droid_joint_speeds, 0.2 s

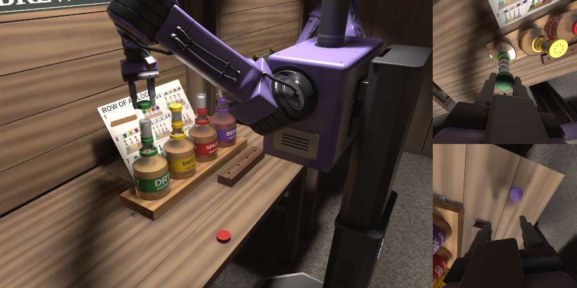R joints 156 45 -17 139 -80 -34 119, 303 -342 115, 0 1 -100, -87 -50 0, 63. L joints 143 37 42 102 -25 -90 35, 494 205 348, -1 0 -100, -54 -84 0, 39. Torso joints 746. Base. Camera -190 795 671, 52 -72 -46, -81 -58 -1

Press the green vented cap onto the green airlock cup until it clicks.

[-0.22, 0.30, -0.29, -0.29, -0.51, 0.20, -0.06, 0.33, -0.02, -0.01, -0.01, 0.00, -0.02, 0.03, -0.01, 0.69, 0.001, 0.000, 0.000, 0.00]
